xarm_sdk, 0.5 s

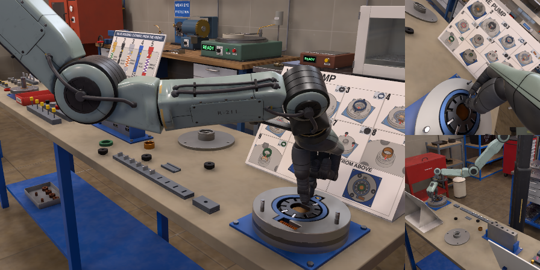R 726 181 68, 0 0 -100, 44 90 0, 3, tips 19 40 149, 21 71 151, 8 54 76, -13 52 67. Base. Camera 622 -575 430, -14 94 -31, 99 15 0
arm.set_servo_cartesian([725.9, 181.3, 67.5, -179.9, 0.1, 153.7])
arm.set_gripper_position(21)
arm.move_thumb(19.1, 40.4, 148.8)
arm.move_index(21.2, 70.5, 150.8)
arm.move_middle(8.5, 54.0, 75.9)
arm.move_ring(-13.5, 52.1, 67.0)
base.move(0.0, 0.0, 0.0)

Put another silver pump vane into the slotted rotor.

arm.set_servo_cartesian([725.9, 181.3, 67.4, -179.9, 0.1, 153.7])
arm.set_gripper_position(76)
arm.move_thumb(19.0, 34.2, 149.0)
arm.move_index(20.3, 77.5, 150.9)
arm.move_middle(8.5, 53.1, 78.9)
arm.move_ring(-13.5, 50.1, 71.0)
